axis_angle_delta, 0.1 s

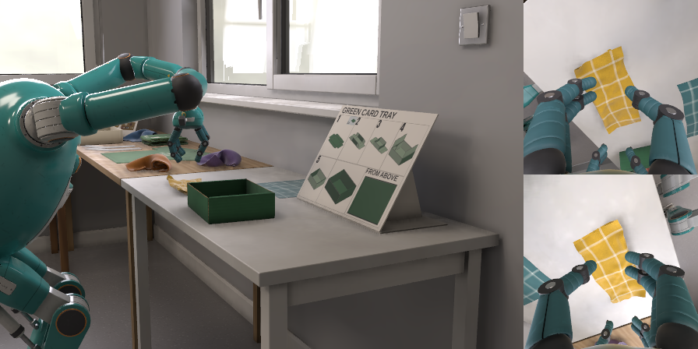R 486 -53 108, -1 0 -100, -91 42 1, 40, tips 0 -29 146, 12 28 146, -12 28 146. L 534 96 107, 0 0 -100, 90 -43 0, 40, tips 0 29 145, 12 -28 146, -12 -28 146. Base. Camera 26 -1835 365, 36 92 -17, 93 -37 -1

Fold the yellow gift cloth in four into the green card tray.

right position: 0.0 0.0 0.0; rotation: 0.04 -0.24 -0.97 0.3; gripper: 4.0; thumb: 0.0 0.0 0.0; index: 0.0 0.0 0.0; middle: 0.0 0.0 0.0
left position: 0.1 0.0 0.0; rotation: 0.42 -0.80 0.44 0.1; gripper: 4.1; thumb: 0.0 0.0 0.0; index: 0.0 0.0 0.0; middle: 0.0 0.0 0.0
base: 0.0 0.0 0.0
